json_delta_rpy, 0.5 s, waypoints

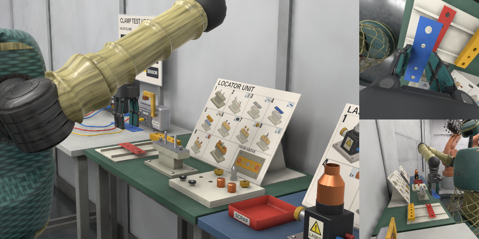R 622 223 131, 0 1 -100, 99 -12 0, 43. Camera -411 -1201 520, 65 73 -21, 74 -67 0

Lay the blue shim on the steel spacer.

{"arm": {"position": {"x": 28.0, "y": -159.4, "z": 26.3}, "rotation": {"roll": -0.3, "pitch": 0.5, "yaw": -2.2}, "grip": 0.30}}
